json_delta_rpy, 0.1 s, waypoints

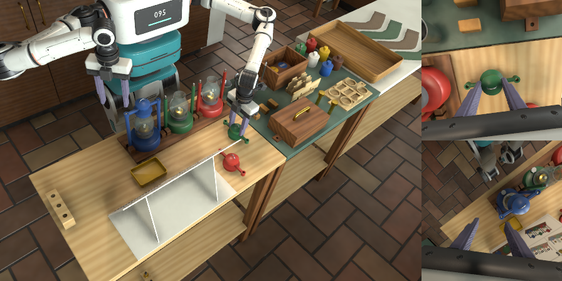R 309 -290 252, 0 0 -100, 71 71 0, 66. L 506 132 34, 0 0 -100, 100 3 0, 51. Base. Camera 1107 -633 1059, -45 47 -76, 63 77 10

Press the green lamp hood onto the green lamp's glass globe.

{"right": {"position": {"x": 0.0, "y": -0.6, "z": 0.0}}, "left": {"position": {"x": -0.4, "y": -0.3, "z": 1.0}, "rotation": {"roll": -0.1, "pitch": -0.4, "yaw": -0.3}, "grip": 0.35}, "base": {"forward": 0.3, "left": 0.0, "turn_left": 0.0}}
